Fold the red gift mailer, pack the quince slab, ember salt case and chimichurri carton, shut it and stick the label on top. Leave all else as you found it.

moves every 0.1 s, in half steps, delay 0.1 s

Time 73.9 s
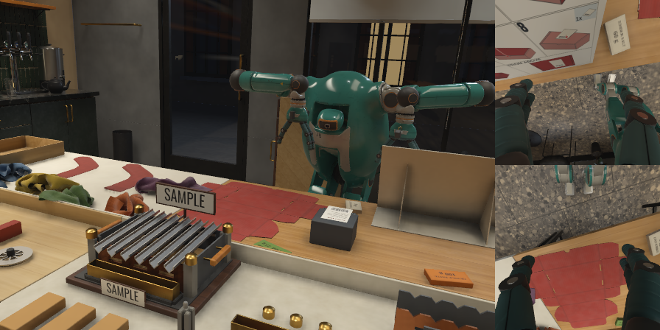C515 R552583647500600499580500441126t500425646i512574647m488574647e493526694 L640588598499600500419499559126t500575645i512426647m488426647e712525617

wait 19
B500499501
B501496503
B502492507
B502487511
B503483514
B504480517
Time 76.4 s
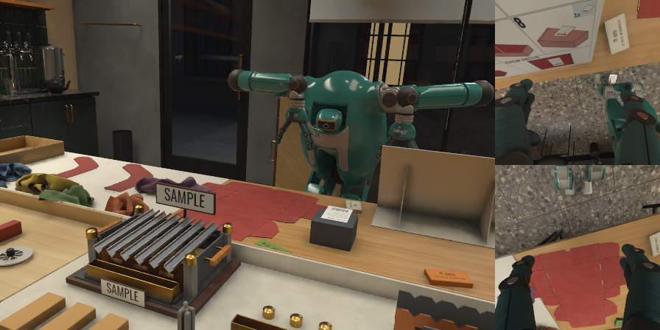C515 R551583647500600499582500442126t500425646i512574647m488574647e491526693 L639588600499600500418499557126t500575645i512426647m488426647e711525620

B505476520
B505473523
B506470525
B507468527
B507466529
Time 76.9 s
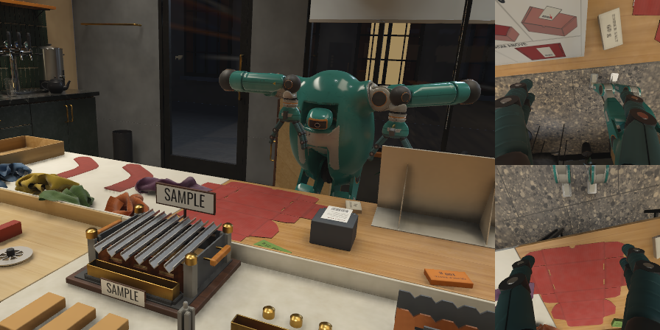C515 R544583648500600499586500449126t500425646i512574647m488574647e480526689 L636588608499600500414499551126t500575645i512426647m488426647e706525634

B507465531
B508463532
B508462532
B508462532
B508463532
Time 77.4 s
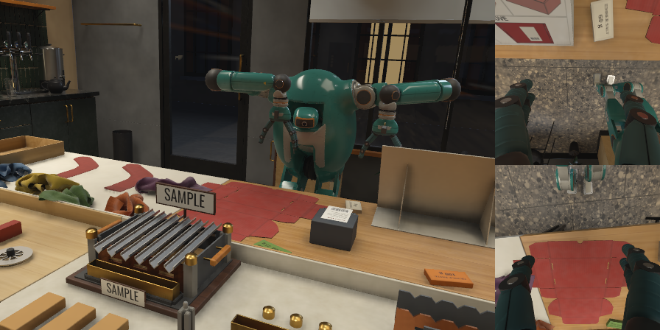C515 R534583649500600499591500459126t500425646i512574647m488574647e466526682 L630588619499600500409499540126t500575645i512426647m488426647e697525653

B508463532
B507464531
B507465529
B507467528
B506470526
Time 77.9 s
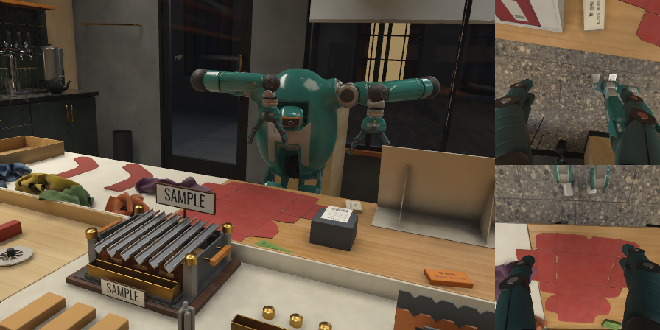C515 R524583648500600499595500470126t500425646i512574647m488574647e453526673 L622588630499600500404499529126t500575645i512426647m488426647e685525671

B505473523
B505476520
B504479518
B504482515
B503486512
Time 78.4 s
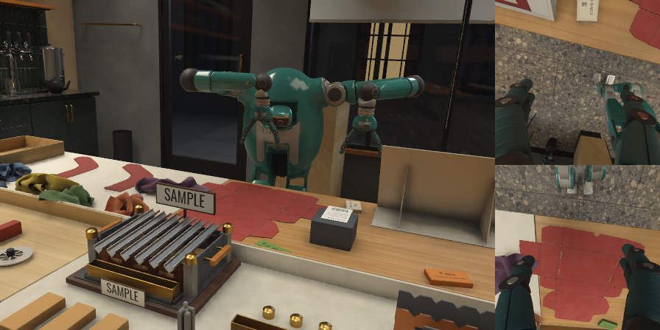C515 R517583646500600499598500478126t500425646i512574647m488574647e444526665 L616588637499600500402500521126t500575645i512426647m488426647e675525683

B502490508
B501495505
hold
hold
hold
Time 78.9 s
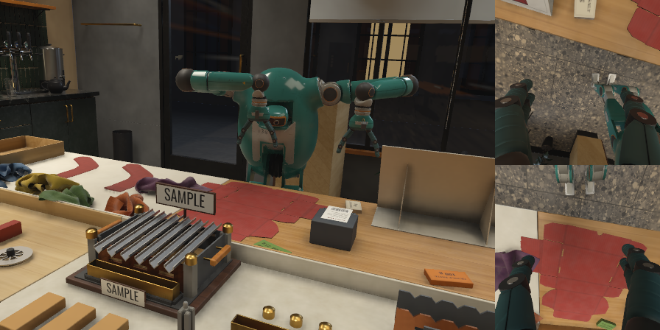C515 R514583646500600499598500481126t500425646i512574647m488574647e441526662 L614588639500600500402500518126t500575645i512426647m488426647e672525687

hold
hold
R500506500e499512496 L500506500
R500524500502500499500e500550487 L500522500502500499500e500522494
R500544500504500501500e498588475 L498542501504500499500e502558487
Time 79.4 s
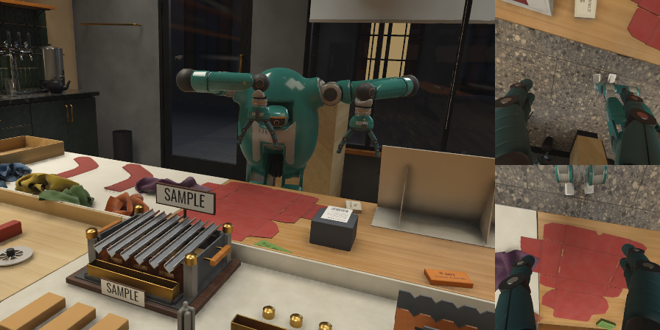C515 R515583646500600499598500481126t500425646i512574647m488574647e441527662 L615588639499600500402500518126t500575645i512426647m488426647e672525687

R500550500e500600470 L497550499e506592487
R500546500500500500500e501594474 L499548498e506610492
R502536499e503576478 L501538497498500501500e504602494
R502526499496500501500e505564479 L502526499496500501500e502592493
R500508500496500501500e507542485 Le501562496
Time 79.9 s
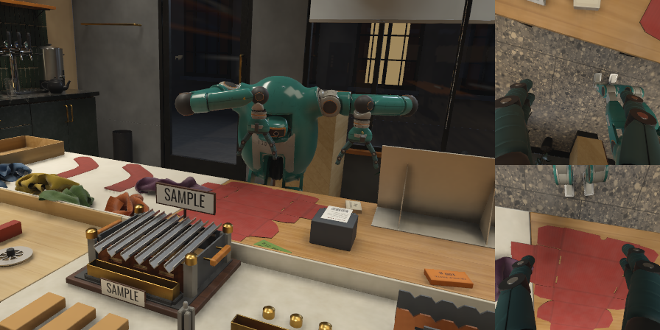C515 R515596646501600501598500481126t500425646i512574647m488574647e441551656 L615601639500600502402499518126t500575645i512426647m488426647e673548684

R500496500e504516494 L499498498
hold
hold
R500504500500500500500
Rt500501500i500499500m500499500 Lt500498500i500502500m500502500
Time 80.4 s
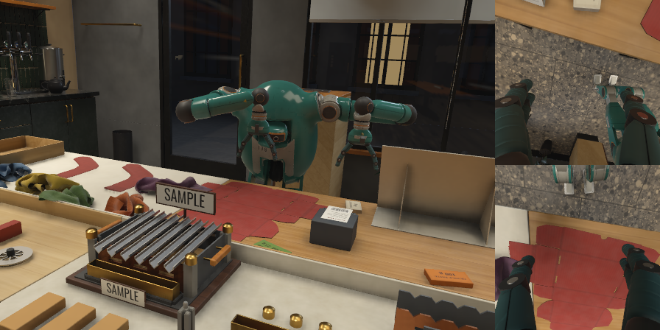C515 R515596646500600500598500481126t500425646i512574647m488574647e442556654 L614601639499600500402499518126t500575645i512426647m488426647e673555684

R486500515499508496500t500510500i500490500m500490500e475488513 Lt500490500i500510500m500510500
R466500537497518491500t500512500i500488500m500488500e441478531 Lt500488500i500512500m500512500e500506500
R454502550495524487500t500511499i500489499m500489499e425486545 Lt500489500i500511500m500511500
R451504553497524486500t500508499i500490499m500490499 Lt500492500i500511500m500511500
R452500551497524484500t500506500i500489500m500489500 Lt500494500i500511500m500511500
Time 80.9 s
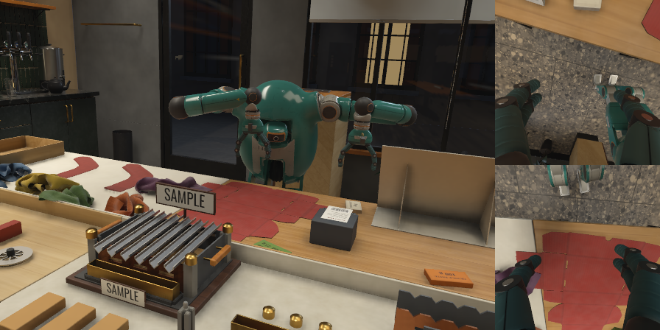C515 R509597652506600496595493470108t500437646i512562647m488562647e432554660 L615602639499600501402499518108t500563646i512438647m488438647e673556684

R454500550497524486500t500506500i500488500m500488500 L500500500t500495500i500511500m500511500
R466502535497518491500t500506500i500487499m500487499 Lt500494500i500511500m500511500
R486502515t500507500i500488495m500488495 Lt500493499i500511495m500511495
Rt500508500i500488489m500488489 Lt500492499i500511491m500511491
Rt500509500i500487486m500487486 Lt500492500i500513485m500513485
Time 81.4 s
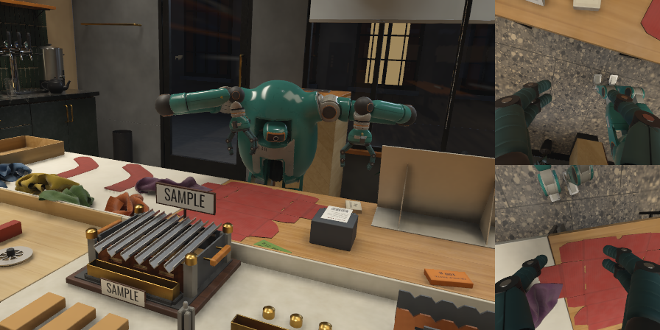C515 R499597662515598491588482455080t500446646i512543645m488543645e417554673 L614601639499600500402499518081t500554646i512455646m488455646e673556684

Rt500509496i500489489m500489489 Lt500491496i500512488m500512488
Rt500509492i500497494m500497494 Lt500491493i500505493m500505493
Rt500509488i500498498m500498498 Lt500491490i500503498m500503498
Rt500512487i500498499m500498499 L496502501501500502500t500488487i500502499m500502499
Rt500509494i500499500m500499500 L489502504502500506500t500490492i500501499m500501499
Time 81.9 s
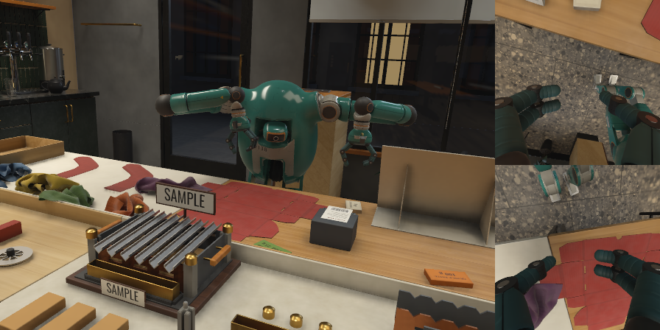C515 R500597662515598491588483455052t500461638i512530631m488530631e417554673 L614601639499600500402499518052t500539639i512470631m488470631e673556684

Rt500504503i500495499m500495499 L479502507503498509500t500494500i500505498m500505498
Rt500495504i500499500m500499500 L472504510507496514500t500506505i500501500m500501500
Rt500500497 L465504510509496520500t500501498e500504500
L458502513510496524500t500499496e500504500
Rt500504495 L449498518514494527500t500496495e499504498
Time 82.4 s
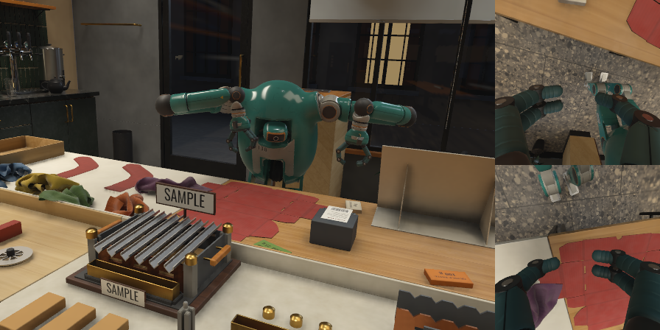C515 R500597662515598491588483455044t500466634i512527630m488527630e417554673 L608602641488599505402488516044t500534634i512473630m488473630e673557683

Rt500500499i500499500m500499500 L441494519518490532500t500500499i500502500m500502500e499504498
Rt500502499i500501500m500501500 L435488519519488536500t500498499i500500501m500500501e496508495
Rt500502500 L429482521522486539500i500499500m500499500e496512495
Ri500501500m500501500 L426474519525484542500i500499500m500499500e496514495
L424462514530480543500e497512492
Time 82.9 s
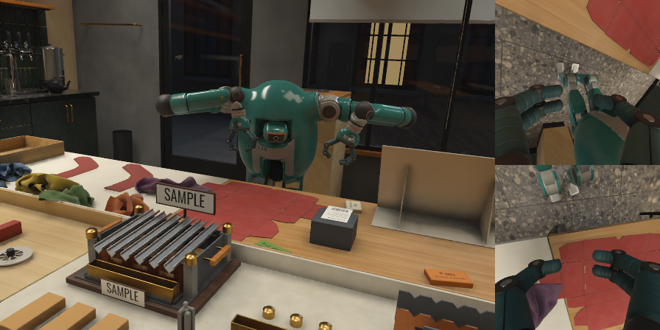C515 R500597662515598492588483455040t500470629i512528630m488528630e417554673 L591599646458589518410457502040t500530630i512473631m488473631e672558682

L423454510533476546500e499514496
L423442504536472547500e496512495
L428432494542470549500e499514496
L433426483547466549500e495514493
L440420468551464548500e495518491
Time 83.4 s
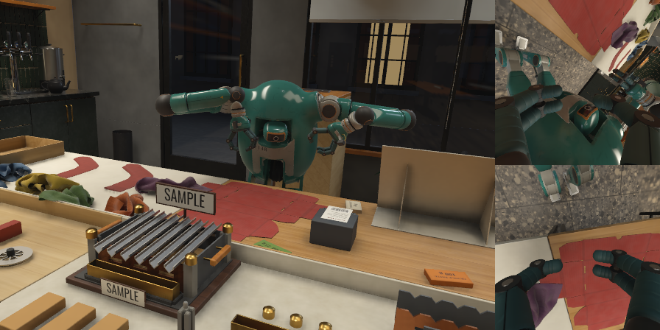C515 R500597662515598491588483455040t500471629i512528630m488528630e417554673 L569584648421556527438430465040t500529629i512472631m488472631e672561680

L452418453554462547500e495516491
L463420437561458547500e496518495
L474430420566456545500e495518493
L486442405571456541500e494514489
L498460392575454537500e495516491
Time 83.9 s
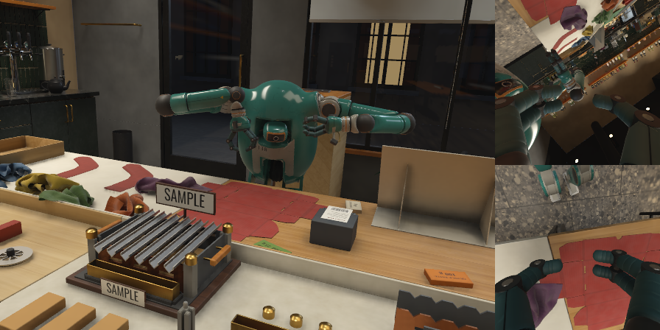C515 R500597662515598491588483455040t500471629i512528630m488528630e417554673 L557562633401505508490447416040t500529629i512472631m488472631e670564678

L509478387578454534500e492518490
L517502384581456531500e492516488
L519528385584456528500e490514484
L519552392584458521500e489512481
L514572406583462513500
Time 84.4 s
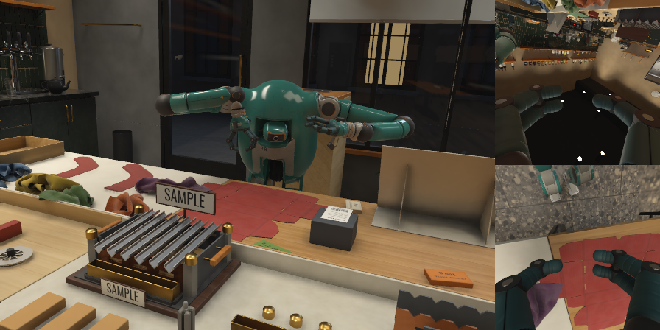C515 R500597662515598491588483455040t500471629i512528630m488528630e417554673 L559559601409486462535521409040t500529629i512472631m488472631e668567674

L504584427578466504500
L489588451569474493500e480494460
L476578474555484483500e478488457
L469564496542494475500e478476455
L472548510532500470500e479468459
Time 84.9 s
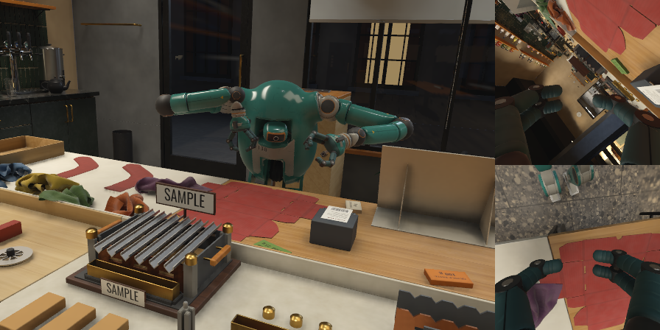C515 R500597662515598491588483455040t500471629i512528630m488528630e417554673 L559581583423520439555569454040t500529629i512472631m488472631e663567664

L477540519525504468500e479464463
L481536524522508467500e479462465
L487534528522510467500e481462469
L495532534522510467500e482460472
L501526538520512467500e478458474
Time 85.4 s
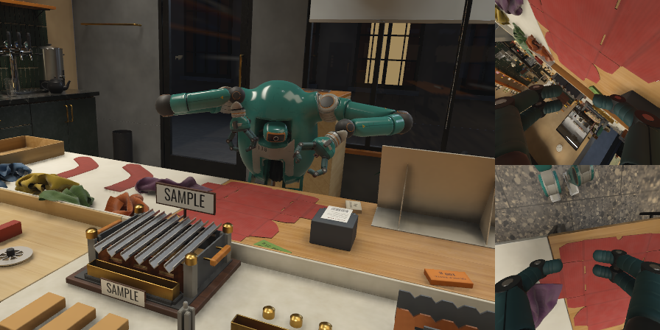C515 R500597662515599492588483455040t500471629i512528630m488528630e417554673 L553594589432555451573560467040t500529629i512472631m488472631e657558654

L506524540520514467500e482462479
L512516540518514468500e483460483
L517516543518514468500e484462484
L520512544519514470500e485464486
L523506543518512473500e486464490
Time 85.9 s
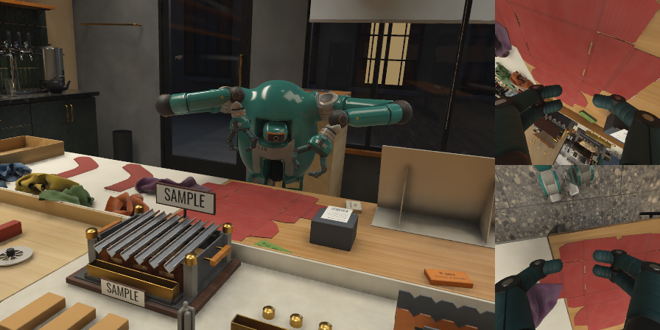C515 R500597662515598492588483455040t500471629i512528630m488528630e417554673 L555600600448581471584542467040t500529629i512472631m488472631e653547649

L525502542519512474500e489466493
L527498539517512475500e489470493
L526498538515512478500e489470493
L525496536514512480500e490476495
Re499494503 L524492532513510483500e493476498
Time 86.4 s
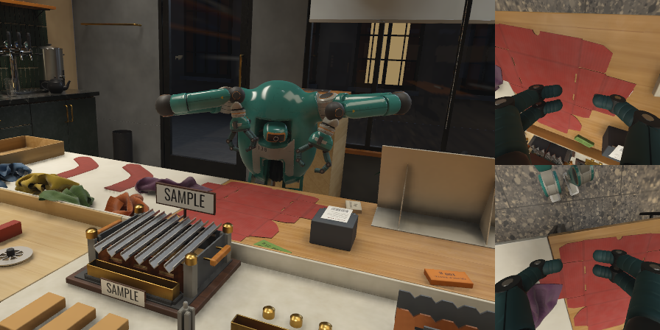C515 R500597662515599492588483455040t500471629i512528630m488528630e417554673 L563601612467594490588527462040t500529629i512472631m488472631e650538648

L521492531514510485500e494478500
L520492527512508485500e493482498
L518492521511506488500e496486499
R499498498500500500500 L515492518509506490500e496486499
L512496517508506493500e496490499
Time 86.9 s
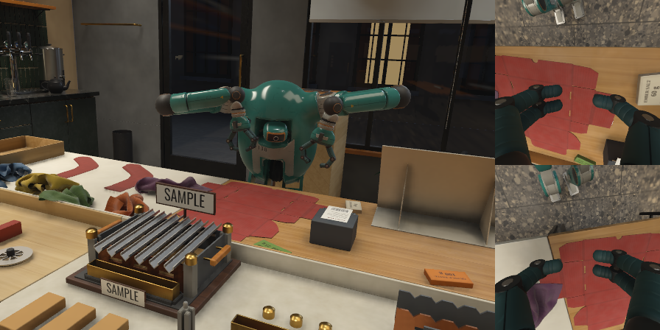C515 R500597662515598491588483455040t500471629i512528630m488528630e417553673 L569598620480598503588519457040t500529629i512472631m488472631e649533648

R500500500 L508494512504504494500e498492501
L507496508503502497500e498496501
Le498496501
hold
hold
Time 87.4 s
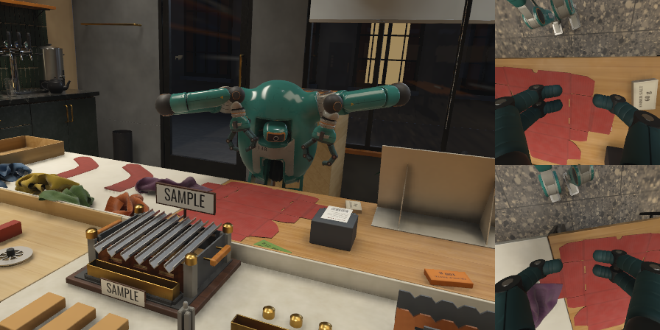C515 R500597662515598492588483455040t500471629i512528630m488528630e417553673 L571597623484598508588518455040t500529629i512472631m488472631e649531648

hold
R485530488 L498530484
R473560478 L496560465
R467574473 L494574458501500497500
R467572473 L496572459
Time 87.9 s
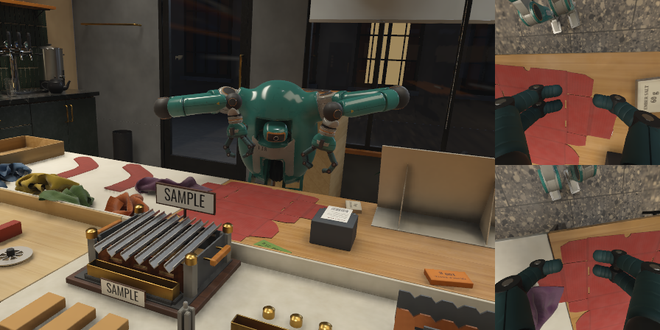C515 R496605659515599492588483455040t500471629i512528630m488528630e414557676 L571606619484598508588518455040t500529629i512472631m488472631e647534646

R467572473500500500500 L497572461
R471566476 L498566463
R482540485 L498542475e487512488
R494514496 Le494500496
hold
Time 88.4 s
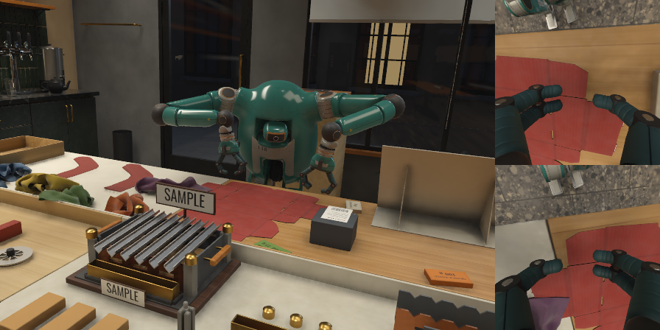C515 R489620653515599492588483455040t500471629i512528630m488528630e410565684 L570621610485599509588517455040t500529629i512472631m488472631e642542640

hold
hold
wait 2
R501498497
hold
hold
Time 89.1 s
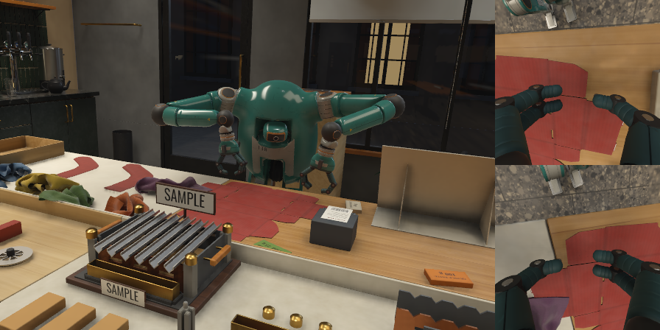C515 R489620653515599492588483455040t500471629i512528630m488528630e410565684 L570621610485599508588517455040t500529629i512472631m488472631e642542640

hold
R501526497 L496528506
R502552495 L493554511
R502552495 L494554508
R501534497 L497536503
R500516500 L500518500
